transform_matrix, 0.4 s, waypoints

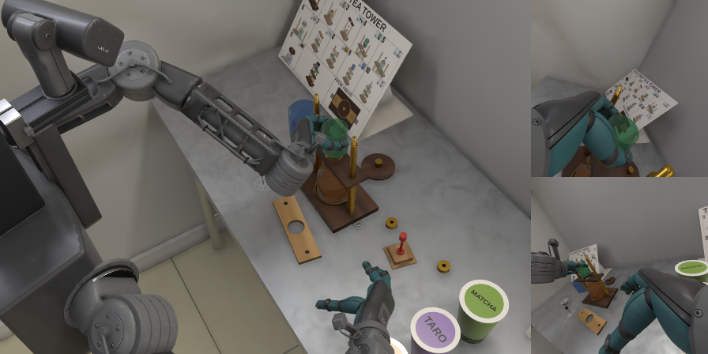R 391 -351 1003, 7 82 -57, 100 -9 0, 96, tips 15 -12 123, 21 106 124, 4 106 125, -13 107 122. L 646 -88 1022, 82 -21 -53, -25 -97 0, 51, tips 14 -13 124, 21 -78 125, 4 -80 125, -13 -79 122. Base. Camera -23 -696 2010, 38 50 -78, 73 -68 -8
right matrix: 0.046 0.996 0.073 0.391 0.572 -0.086 0.816 -0.351 0.819 0.004 -0.574 1.003; gripper: 0.096; thumb: 0.015 -0.012 0.123; index: 0.021 0.106 0.124; middle: 0.004 0.106 0.125; ring: -0.013 0.107 0.122
left matrix: 0.511 -0.249 0.823 0.646 -0.136 -0.968 -0.209 -0.088 0.849 -0.005 -0.529 1.022; gripper: 0.051; thumb: 0.014 -0.013 0.124; index: 0.021 -0.078 0.125; middle: 0.004 -0.080 0.125; ring: -0.013 -0.079 0.122
base: 0.000 0.000 0.000

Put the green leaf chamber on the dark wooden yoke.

right matrix: 0.047 0.996 0.072 0.391 0.572 -0.086 0.816 -0.351 0.819 0.003 -0.574 1.003
left matrix: 0.511 -0.249 0.823 0.646 -0.136 -0.968 -0.209 -0.088 0.849 -0.005 -0.529 1.011; gripper: 0.036; thumb: 0.015 -0.028 0.122; index: 0.021 -0.071 0.124; middle: 0.004 -0.075 0.124; ring: -0.012 -0.075 0.121
